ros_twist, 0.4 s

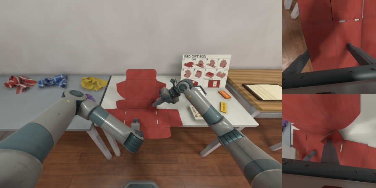R 622 -92 868, 15 57 -80, 0 -81 -58, 0. L 482 33 772, 62 0 -78, 78 1 62, 128. Base. Head 0 43. Camera 136 0 1437, 73 0 -69, 1 -100 0

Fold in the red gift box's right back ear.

right_twist: {linear: {x: -0.087, y: 0.053, z: -0.033}, angular: {x: -0.01, y: 0.27, z: 0.17}}
right_gripper: {position: 0.000}
left_twist: {linear: {x: 0.000, y: 0.000, z: 0.000}, angular: {x: 0.00, y: 0.00, z: 0.00}}
left_gripper: {position: 0.128}
cmd_vel: {linear: {x: 0.000, y: 0.000}, angular: {z: 0.000}}
head: {pan: 0.00, tilt: 0.00}
